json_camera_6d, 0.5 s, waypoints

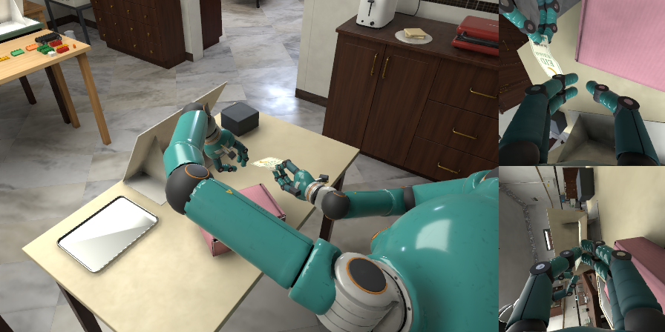R 90 13 1123, -55 -37 75, 9 87 49, 0, tips 0 -8 145, 12 5 146, -12 4 147. L -37 -5 1105, 41 50 76, -73 68 -4, 11, tips 0 15 146, 12 -14 147, -12 -13 147. Base. Camera 897, 1 -77 -64
{"right": {"position": [0.090, 0.013, 1.123], "rotation": [0.833, -0.335, 0.440, 0.088, 0.866, 0.493], "gripper": 0.000, "thumb": [0.000, -0.008, 0.145], "index": [0.012, 0.005, 0.146], "middle": [-0.012, 0.004, 0.147]}, "left": {"position": [-0.037, -0.005, 1.105], "rotation": [0.538, 0.541, -0.647, -0.734, 0.678, -0.044], "gripper": 0.011, "thumb": [0.000, 0.015, 0.146], "index": [0.012, -0.014, 0.147], "middle": [-0.012, -0.013, 0.147]}, "base": [0.000, 0.000, 0.000]}

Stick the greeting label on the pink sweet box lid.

{"right": {"position": [0.091, 0.013, 1.124], "rotation": [0.834, -0.334, 0.440, 0.088, 0.866, 0.492], "gripper": 0.000, "thumb": [0.000, 0.000, 0.142], "index": [0.012, 0.000, 0.144], "middle": [-0.012, -0.004, 0.142]}, "left": {"position": [-0.037, -0.005, 1.106], "rotation": [0.538, 0.540, -0.647, -0.734, 0.678, -0.044], "gripper": 0.012, "thumb": [0.000, 0.015, 0.146], "index": [0.012, -0.014, 0.147], "middle": [-0.012, -0.013, 0.147]}, "base": [-0.016, 0.076, -0.044]}
